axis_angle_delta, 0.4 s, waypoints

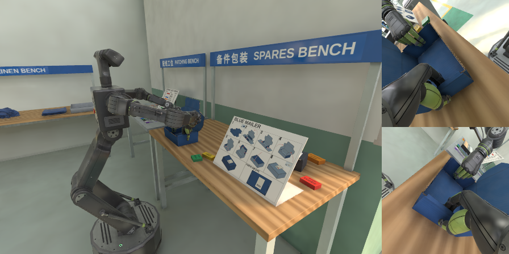R 480 -153 47, 6 5 -100, 0 100 5, 6, tips 16 35 124, 23 56 123, 6 55 122, -10 44 56, -22 41 51. L 477 88 32, 4 11 -99, 6 99 11, 4, tips 9 -30 124, 19 -49 121, 5 -49 120, -11 -46 60, -23 -43 50. Base. Camera -118 -1263 543, 47 83 -31, 86 -50 -3

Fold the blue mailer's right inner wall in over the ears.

right position: 0.0 -0.2 0.4; rotation: -0.19 0.96 -0.20 2.5; gripper: 2.2; thumb: 0.0 -1.1 0.0; index: 0.0 1.0 0.2; middle: 0.0 1.0 0.1; ring: 0.0 -0.1 0.2; little: 0.0 -0.1 0.1
left position: 0.0 0.1 0.5; rotation: -0.82 0.45 0.35 1.2; gripper: 1.9; thumb: 0.1 0.8 -0.1; index: 0.2 -1.0 0.1; middle: 0.0 -1.1 0.1; ring: 0.0 0.0 0.1; little: 0.0 0.0 0.1
base: 0.0 0.0 0.0
